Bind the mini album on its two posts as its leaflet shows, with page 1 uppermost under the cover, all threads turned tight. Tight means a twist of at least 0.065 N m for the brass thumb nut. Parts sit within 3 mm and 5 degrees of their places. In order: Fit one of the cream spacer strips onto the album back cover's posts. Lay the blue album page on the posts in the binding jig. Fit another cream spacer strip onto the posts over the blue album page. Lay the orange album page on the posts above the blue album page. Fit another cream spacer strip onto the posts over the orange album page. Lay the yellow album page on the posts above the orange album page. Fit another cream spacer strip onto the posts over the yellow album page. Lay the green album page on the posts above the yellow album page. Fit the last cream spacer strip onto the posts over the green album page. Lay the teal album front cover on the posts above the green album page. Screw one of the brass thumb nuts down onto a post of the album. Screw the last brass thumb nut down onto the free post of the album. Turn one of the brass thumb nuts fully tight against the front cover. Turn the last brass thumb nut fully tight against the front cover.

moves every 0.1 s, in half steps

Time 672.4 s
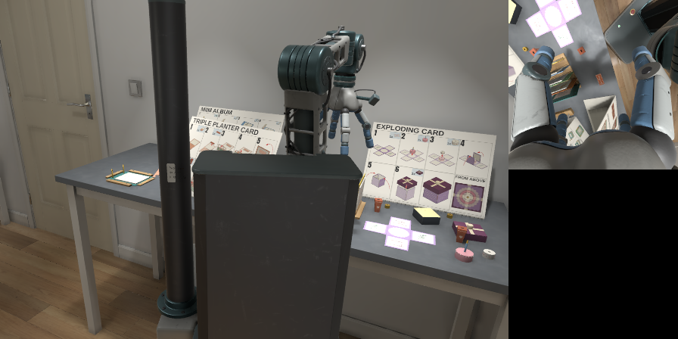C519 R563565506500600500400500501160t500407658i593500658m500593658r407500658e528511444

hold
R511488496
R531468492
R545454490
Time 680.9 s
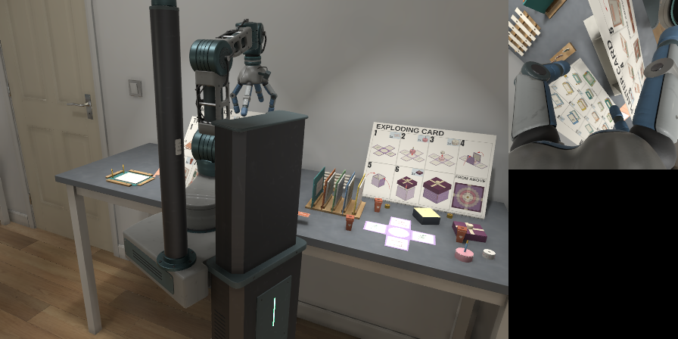C519 R501557582504600504403503525106t500436658i623500639m500561659r378500640e470510516

R578510482507576501500e492500524
R578510482507574501500e491498533
R575508481507574501500e493500537
R573506481506576504500e505504529
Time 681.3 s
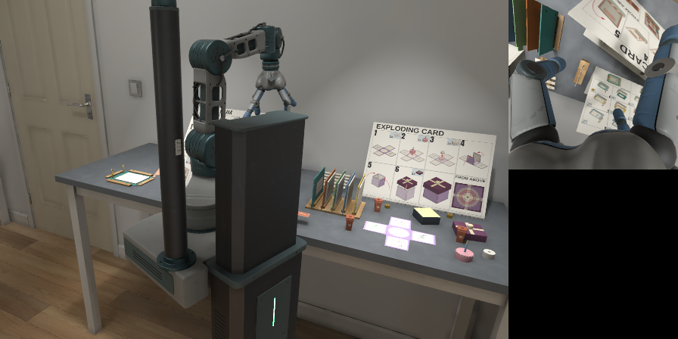C519 R519561578506600507436498577125t500428657i624500638m500572658r376500638e469510522

R575506481506576504500e521502521
R578506487506574504500e536504516
R578506491506574504500e549504510
R576506497504574505500e558504510
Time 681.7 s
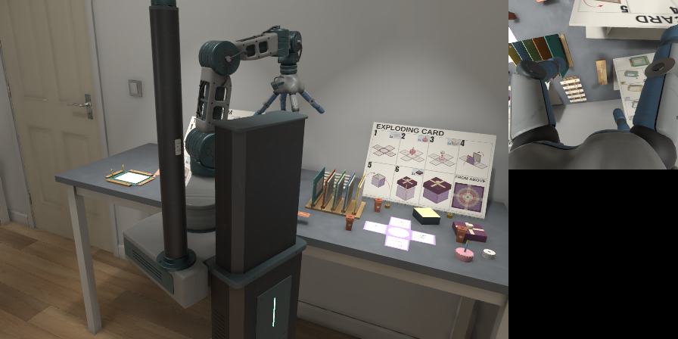C519 R535563575507599508486493599125t500428657i624500638m500572658r376500638e477510525

R576506501505574506500e570506511
R574508511505574506500e577506512
R575510517503574507500e583508511
R569510523503570505500e582510509
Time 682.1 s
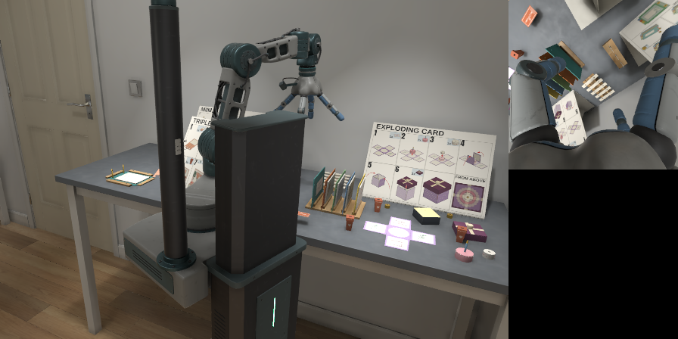C519 R549564576507600507534491594126t500428657i624500638m500572658r376500638e493512528

R563510525503562505500e581512508
R557512526503560505500e588514502
R562518532503564505500e594520506
R567528537501568506500e589532519
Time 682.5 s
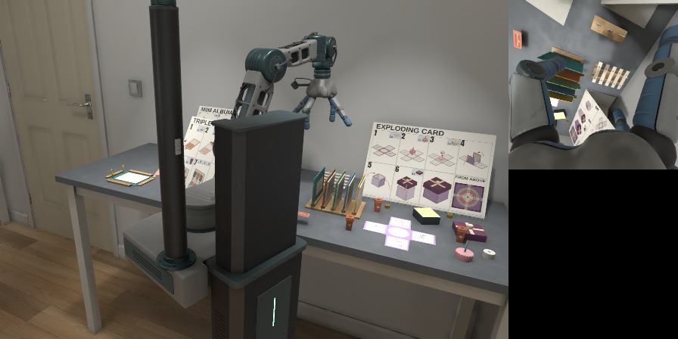C519 R565567583505600504578493562126t500428657i624500638m500572658r376500638e512515530

R565540542501570506500e573544540
R561550544500572504500
R554566543500574504500
R548584539499574503500
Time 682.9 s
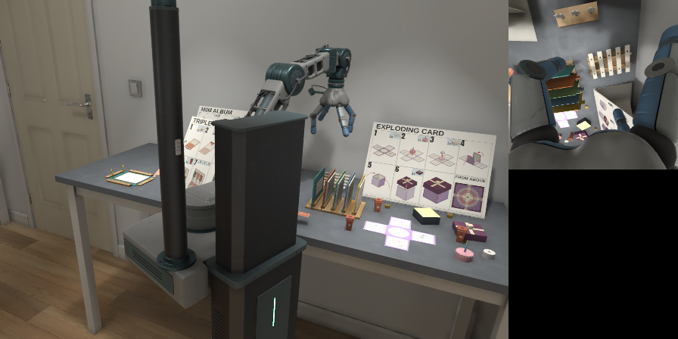C519 R578578591501600502599498513126t500428657i624500638m500572658r376500638e526527541

R539600530499572503500e533550535
R526606523498566501500e524536522
R514592511498550501500e510520511
R504566505500532500500e501506506
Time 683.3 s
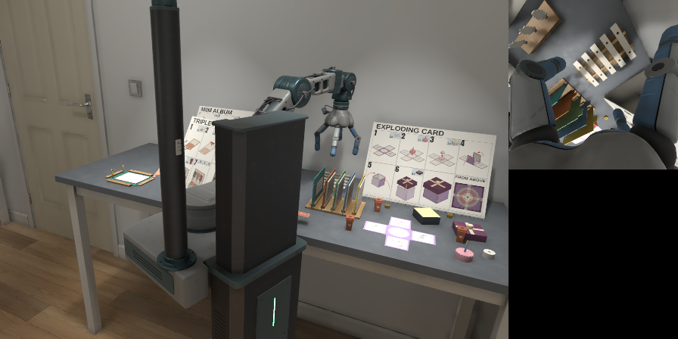C519 R584598596500600499594500466126t500428657i624500638m500572658r376500638e532536546

R501534502502514499500
R500510500502504499500
hold
hold
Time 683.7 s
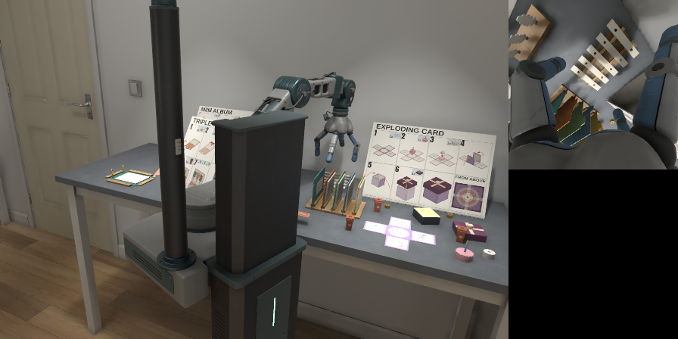C519 R584603596500600500592500460126t500428657i624500638m500572658r376500638e531536547

R500500500
R502508504500498500500
R502518508500496500500
R501528506
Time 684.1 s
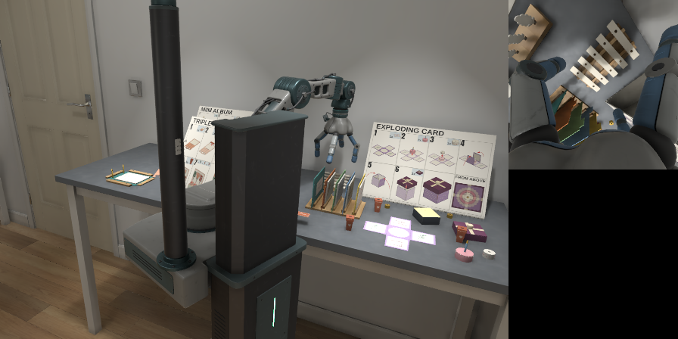C519 R584604596500600500592500461126t500428657i624500638m500572658r376500638e532537547

R501536502
R500546500
R499556498
R500560500
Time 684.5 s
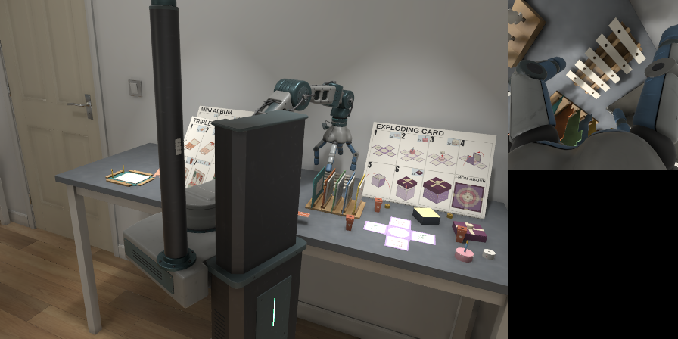C519 R584614597500600500592500462126t500428657i624500638m500572658r376500638e532538548

R500558500
R500554500
R498548501
R500538500
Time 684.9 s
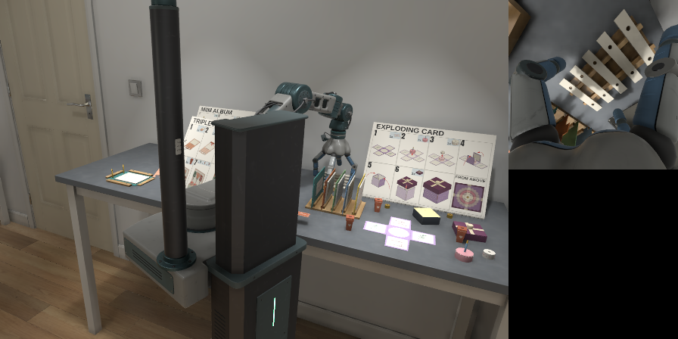C519 R584625597500600500592500462126t500428657i624500638m500572658r376500638e533541550

R499530498
R500520500
R500512500
hold
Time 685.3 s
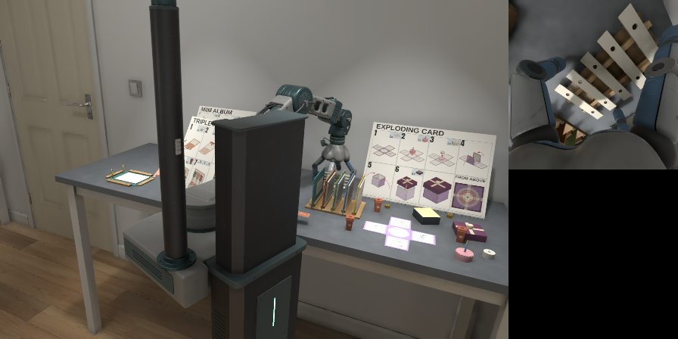C519 R584631597500600500592500462126t500428657i624500638m500572658r376500638e534543550

hold
hold
Rt500512500m500489500
hold
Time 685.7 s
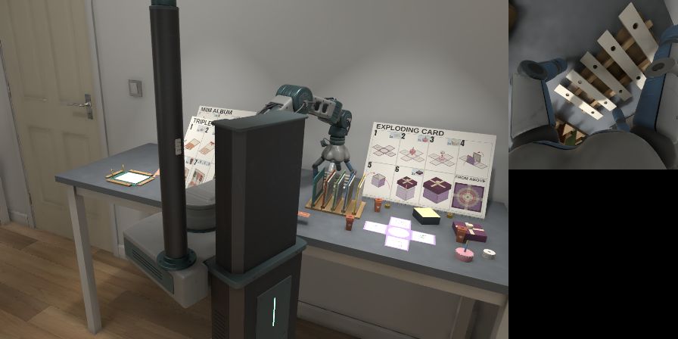C519 R584631597500600500592500462121t500430657i624500638m500570658r376500638e534543550

Rt500511500m500489500
Rt500505500m500496499
Rt500501500i499500501m500499500r501500501
Ri498500502r502500502
Ri497500502m500498500
Rt500502500i498500502m500496500r502500502
Ri497500502
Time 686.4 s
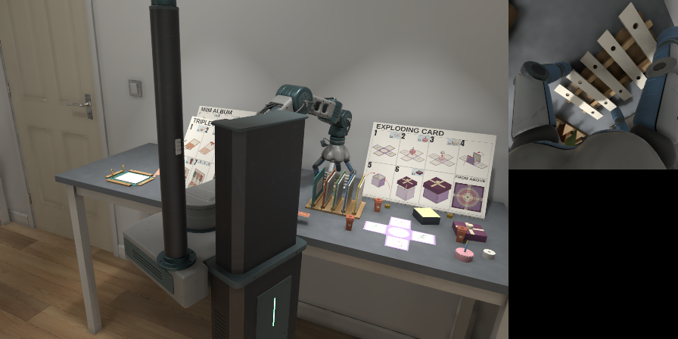C519 R584631597500600500592500462107t500438657i620500641m500564657r378500640e534543550

Ri496500503
Rm500497500r501500501
R500496500
R500474500
R500446500
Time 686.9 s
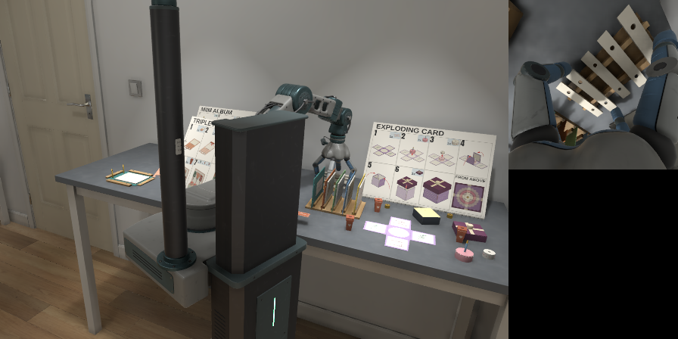C519 R584627597500600500592500462107t500438657i618500643m500564657r379500641e534542550

R500412500
R500388500
R498376501500498500500
R495374498500494500500
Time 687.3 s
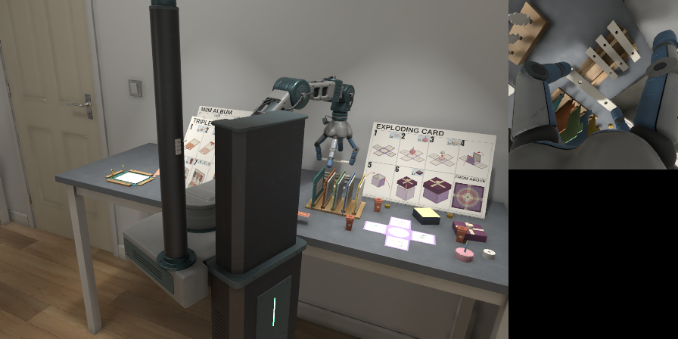C519 R584604597500600500593500463107t500438657i618500643m500564657r379500641e531537548

R486374498500490500500
R473376495498488501500e500490491
R453384494498488501500e488478488
R437394488498486501500e469466486
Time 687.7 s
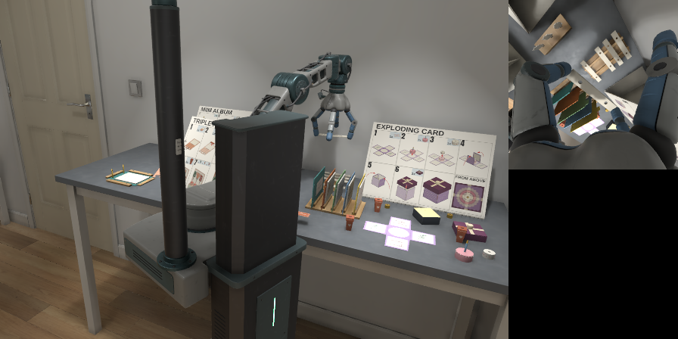C519 R577578596501600500596499471107t500438657i618500643m500564657r379500641e530533545

R414406488499484503500e446452479
R400422486499482503500e432442470
R389438482498480501500e421438460
R382452481500480500500e418444453
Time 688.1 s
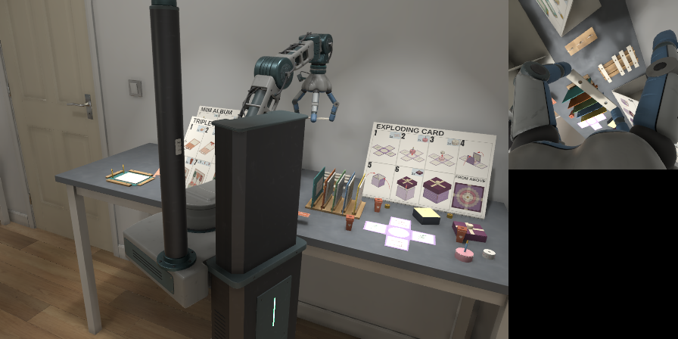C519 R556563593501600500599499484107t500438657i618500643m500564657r379500641e516521539

R376466482500480500500
R376478482498480501500
R373486481498478501500
R372492484499478503500
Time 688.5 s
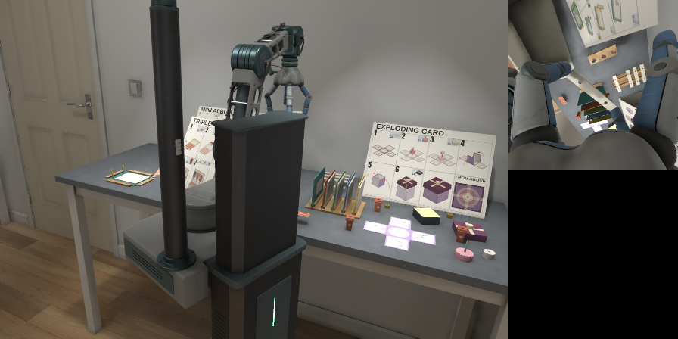C519 R529558589501600501600499499107t500438657i618500643m500564657r379500641e498512528

R371496482499476503500
R372500484498476501500
R372504484498476501500e454494460
R371504486498476501500e461496465
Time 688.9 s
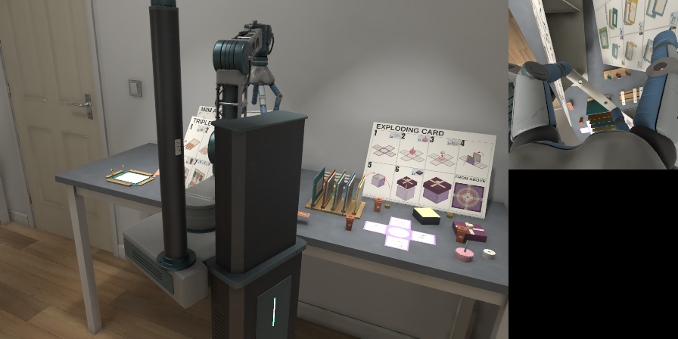C519 R502558586501600500599499517107t500438657i618500643m500564657r379500641e486510519

R373504490498476501500e465498473
R371506495498476501500e465500483
R372508502499474503500
R372506506499474503500
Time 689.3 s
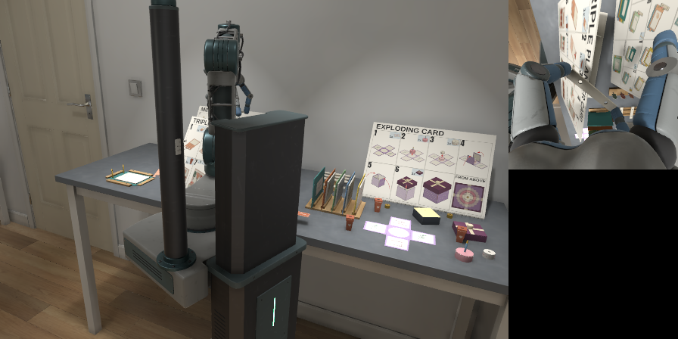C519 R479559586501600500595499532107t500438657i618500643m500564657r379500641e478510515

R373504512500474500500
R371504518500474500500
R372504519501476502500
R373506521501476502500
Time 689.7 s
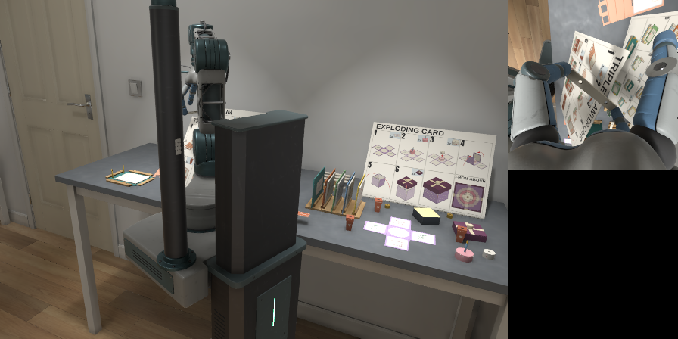C519 R448560590500600500586500551107t500438657i618500643m500564657r379500641e469509521

R374504520501476502500
R374506520500476500500
R374510520500476500500
R374514520501476502500
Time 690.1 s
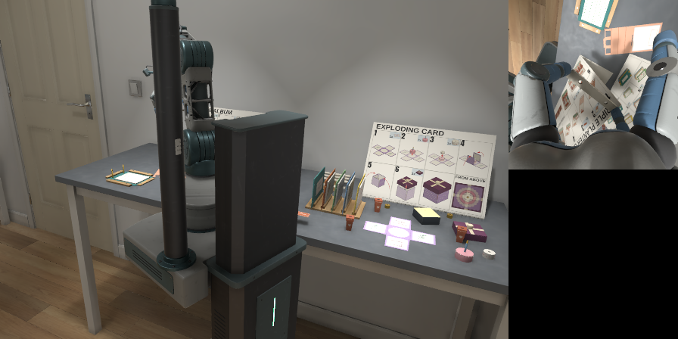C519 R425562594501600500577500564107t500438657i618500643m500564657r379500641e456511531

R374518520501476502500e430520549
R377524521501478502500
R382534521501478502500
R383542519501478502500
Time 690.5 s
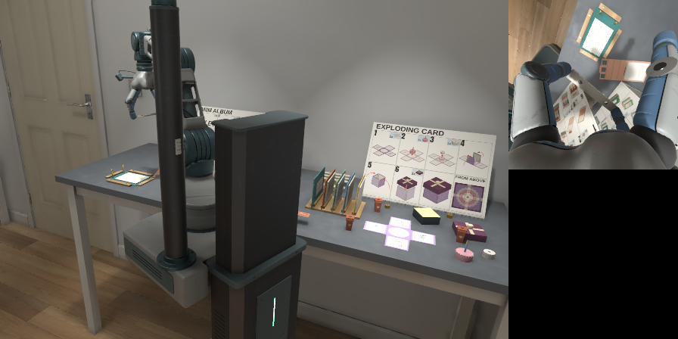C519 R396568599500600499563500577107t500438657i618500643m500564657r379500641e440516542

R387552519503480501500
R394564520503482501500
R403578520501482502500
R415590517500484500500
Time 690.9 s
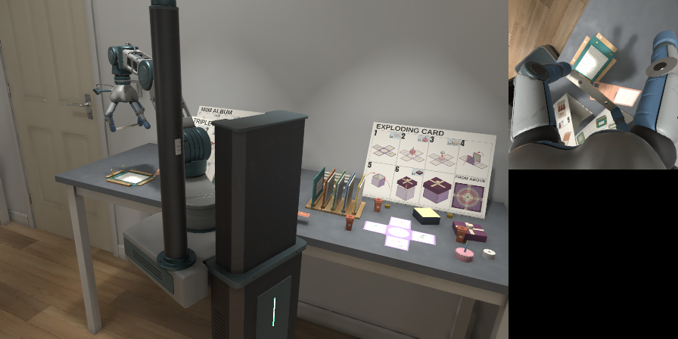C519 R373583603501600499552500585107t500438657i618500643m500564657r379500641e423526549

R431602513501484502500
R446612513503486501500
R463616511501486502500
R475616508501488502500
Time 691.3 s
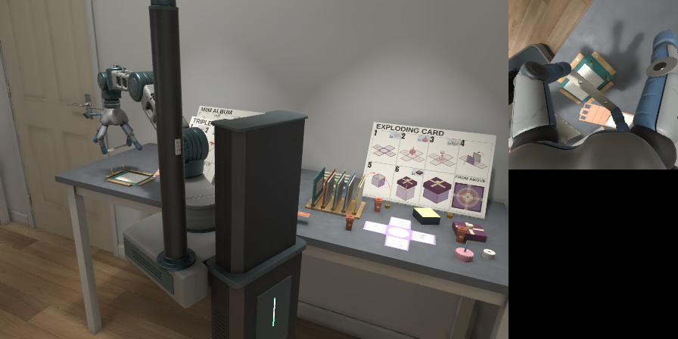C519 R362606605501600499542500591107t500438657i618500643m500564657r379500641e413536553

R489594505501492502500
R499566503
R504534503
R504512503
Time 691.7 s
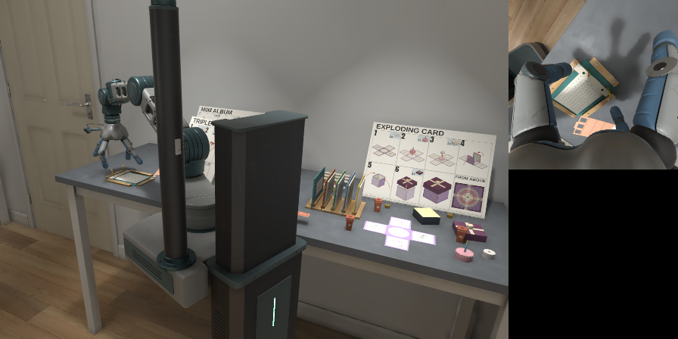C519 R361618605500600500540500592103t500440657i618500643m500562657r379500641e411539555

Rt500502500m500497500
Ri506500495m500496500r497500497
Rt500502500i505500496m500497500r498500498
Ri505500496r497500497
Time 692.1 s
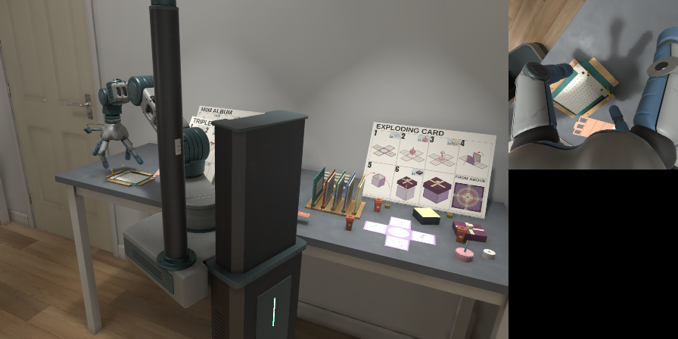C519 R362618605500600500540500591098t500442657i622500640m500559657r378500640e411539555

Ri503500498
Rt500496500m500503500
Rt500488500m500511500
hold
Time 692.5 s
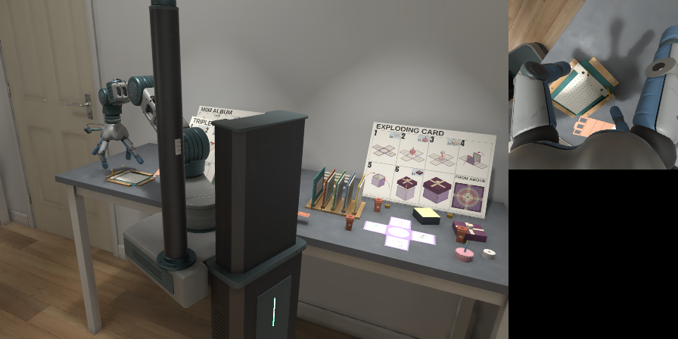C519 R362618605500600500540500591111t500434658i624500638m500565658r376500638e411539555

hold
hold
hold
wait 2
R506528499497502495500
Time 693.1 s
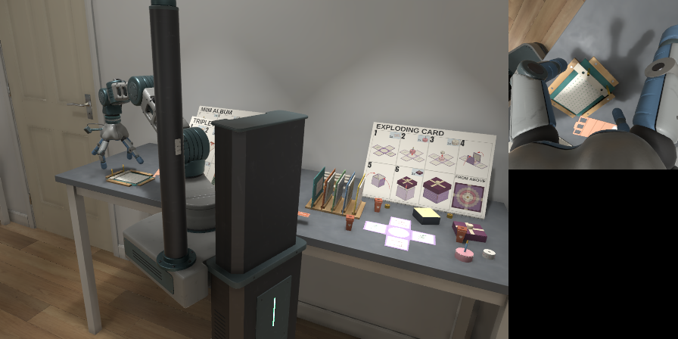C519 R362618605500600500540500591120t500430657i624500638m500570658r376500638e411539555

R511554499496504491500
R509556500
R504542500
R504526498500500500500
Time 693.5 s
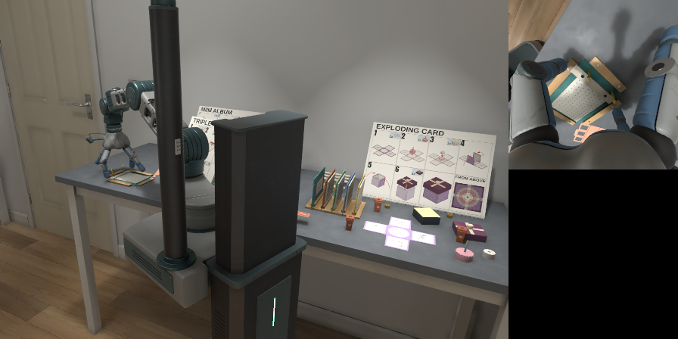C519 R363628605504600498542500591120t500430657i624500638m500570658r376500638e409544557

R502518499
R500508500
R500502500
hold
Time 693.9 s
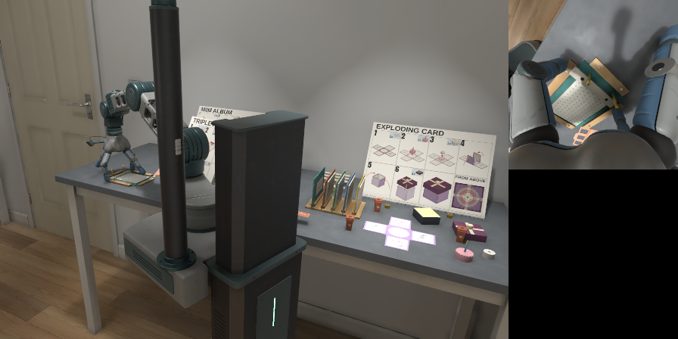C519 R363631605504600498542500591120t500430657i624500638m500570657r376500638e409544557

Rt500506500m500494500
Rt500512500m500488500
Rt500512500m500488500
Rt500512500m500488500
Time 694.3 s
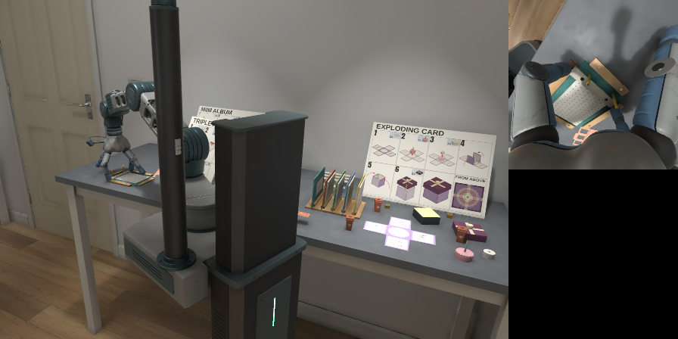C519 R363631605504600498542500591106t500438657i624500638m500563657r376500638e409544557

Rt500499500m500488500
Rm500493500
Rt500503500i499500501m500497500r502500502
Rt500506500i496500504m500497500r506500505
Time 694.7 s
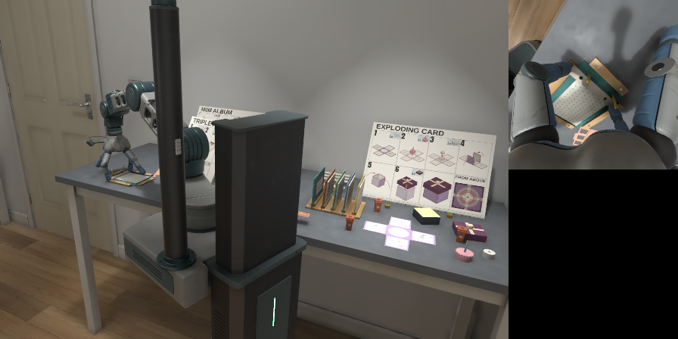C519 R363631605504600498542500591100t500438658i624500638m500556657r376500638e409544557

Rt500508500i494500505m500496500r507500506
Ri493500506m500495500r507500505
Ri494500505r507500505
R501498502t500506500i494500505m500494500r507500505
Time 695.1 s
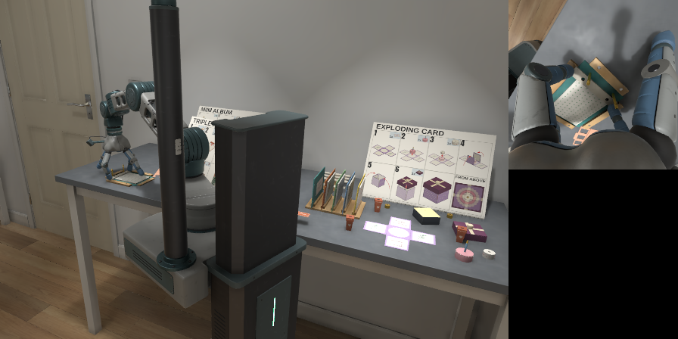C519 R363630605504600498542500591092t500444658i616500645m500554657r385500645e409544557

R500494500t500506499i496500503m500494499
R500488500i499500501r504500503
R500482500t500505499m500493499r505500503
R500486500t500505500
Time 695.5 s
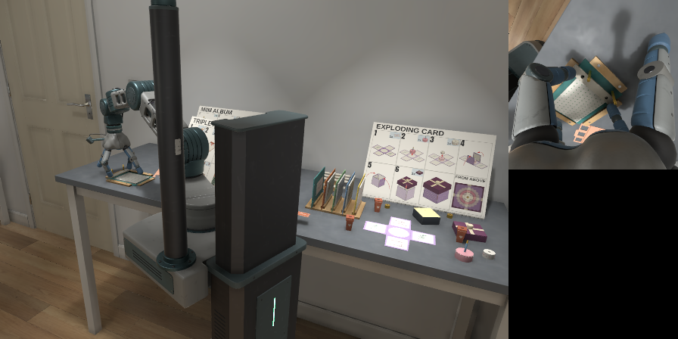C519 R363628605504600498542500591085t500448657i614500647m500552657r391500649e409544557

R500494500r503500502
hold
hold
hold
R500474500
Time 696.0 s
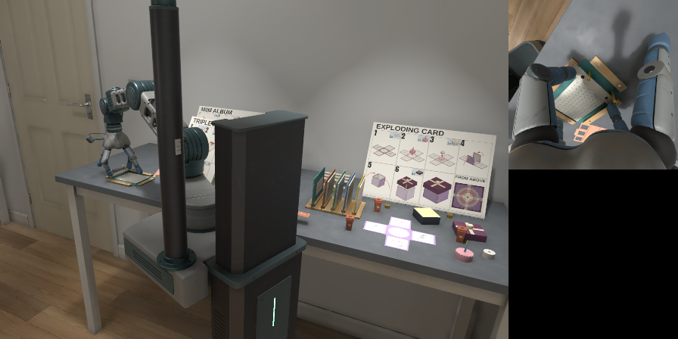C519 R363627605504600498542500591085t500448657i614500647m500552657r393500651e409543557

R500444500
R500410500504500503500
R500386500505500506500
R502374499506500508500
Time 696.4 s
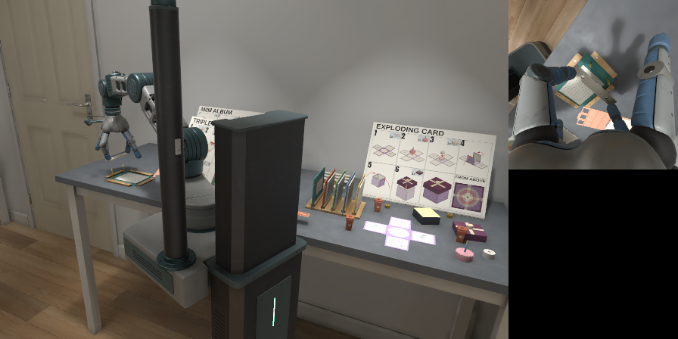C519 R363607605501600500542499591085t500448657i614500647m500552657r393500651e412537554

R500382500507498510500
R495438504
R492506511500500500500
R490570511496500495500
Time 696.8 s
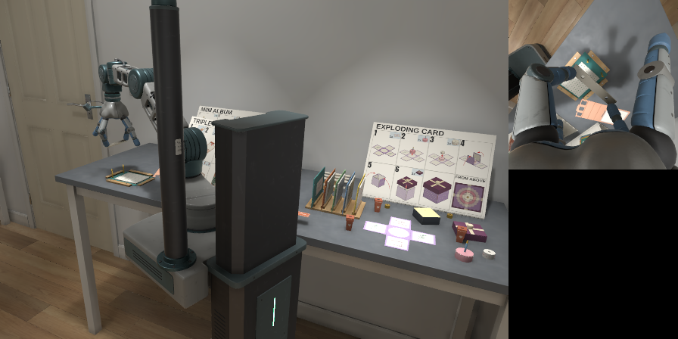C519 R362598607498600503541498591085t500448657i614500647m500552657r393500651e413533552

R495602507493500495500e488540526
R499596503e494532520
R501570502e499518512
R499536498
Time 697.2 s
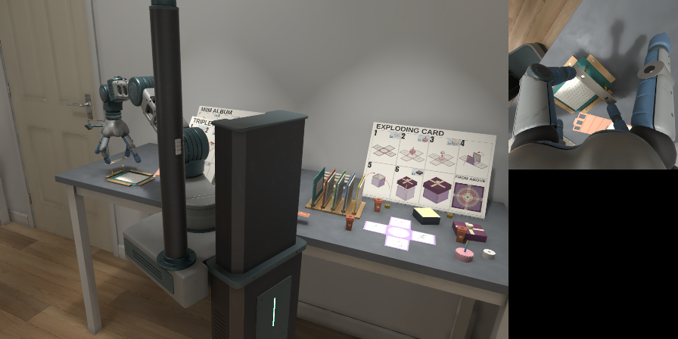C519 R362616607500600500541500591085t500448657i614500647m500552657r393500651e411540556

hold
hold
hold
hold
R496504502
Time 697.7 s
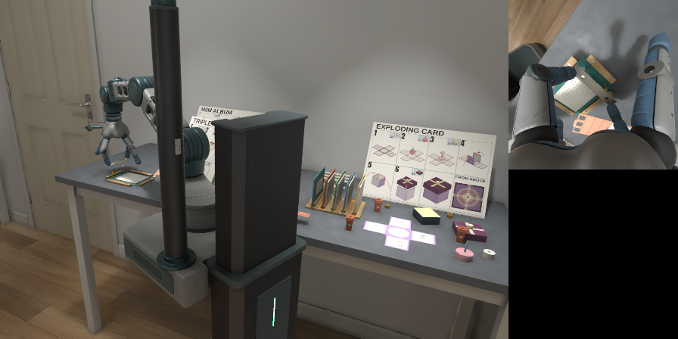C519 R362617607500600500541500591085t500448657i614500647m500552657r393500651e411540556

R495508503
R496512502
R498514501
R500514500
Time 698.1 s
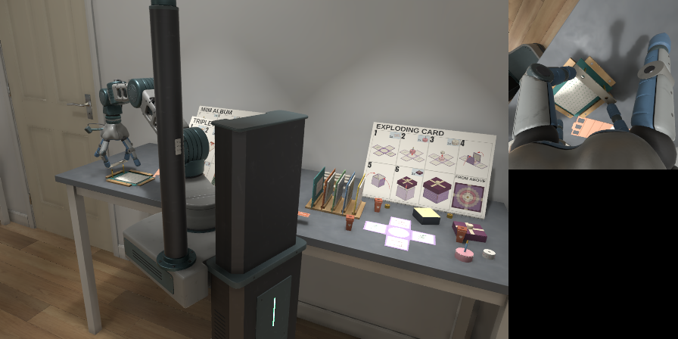C519 R361619607500600500541500591085t500448657i614500647m500552657r393500651e411541556

R500514500
R500512500
R501512502
R500516500
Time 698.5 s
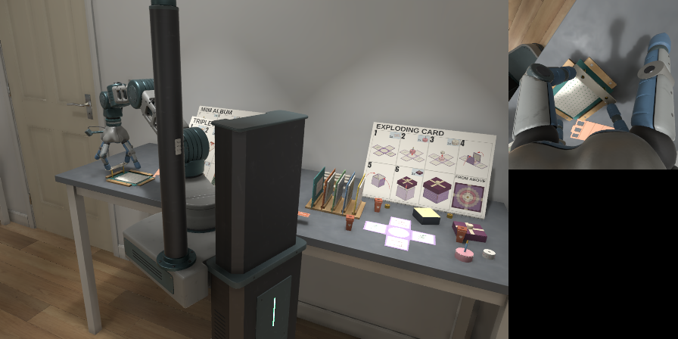C519 R361622608500600500541500591085t500448657i614500647m500552657r393500651e410542557

R500522500
R500524500
R500522500
R500530500
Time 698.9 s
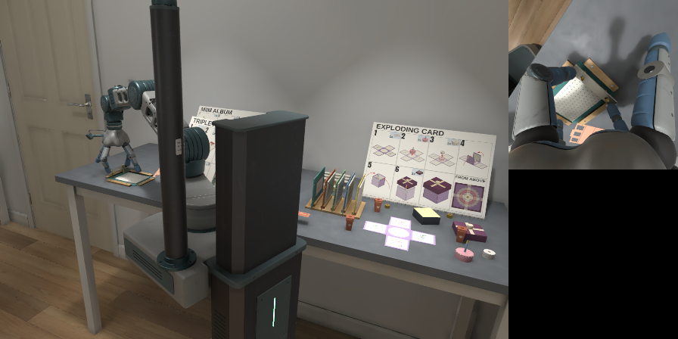C519 R361627607500600499541501591085t500448657i614500647m500552657r393500651e410543558

R498530501t500504500m500494500
R500512500t500497501i503500498m500501501r496500497
Rt500485501i506500495m500513501r488500492
Rt500478500i509500492m500523500r484500488
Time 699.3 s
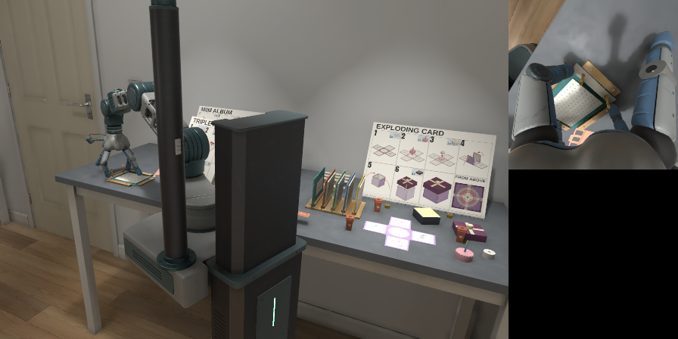C519 R361629608500600500541500591100t500439659i618500644m500558658r386500646e409545558

Rt500481499i506500495m500521500r487500490
Ri505500495m500513499
hold
hold
R500498500
